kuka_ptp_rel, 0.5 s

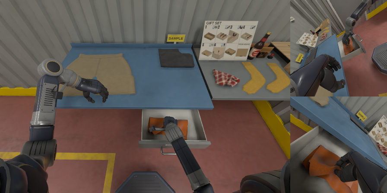R joints -8 -7 -10 90 -23 -48 35, 431 -131 757, 3 0 -100, 99 -13 3, 0, tips 16 43 123, 23 58 126, 4 55 125, -12 50 121, -28 51 109. L joints 46 44 -40 84 68 -106 -65, 474 237 994, 0 0 -100, -18 98 0, 37, tips 15 -21 124, 21 -72 125, 4 -73 125, -12 -73 122, -27 -75 110. Torso joints 655. Base. Head 0 53. Camera 107 1 1508, 61 0 -80, 0 -100 0

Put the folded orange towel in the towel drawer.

R: PTP_REL {A1 0.12, A2 -0.08, A3 0.04, A4 -2.92, A5 -1.00, A6 2.81, A7 1.41}
L: GRIP(36.3)
